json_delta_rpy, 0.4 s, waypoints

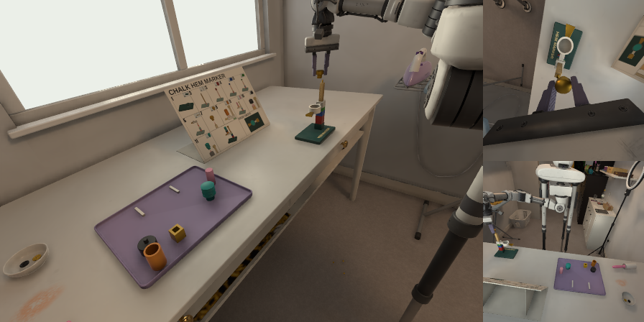R 553 -507 247, 0 0 -100, 95 31 0, 29. Base. Camera 368 419 436, 46 -72 -52, -87 -47 -11

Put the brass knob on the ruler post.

{"arm": {"position": {"x": -12.1, "y": 1.3, "z": -10.4}, "rotation": {"roll": 0.0, "pitch": 0.0, "yaw": -0.3}, "grip": 0.22}, "base": {"forward": -0.3, "left": -0.3, "turn_left": 0.0}}
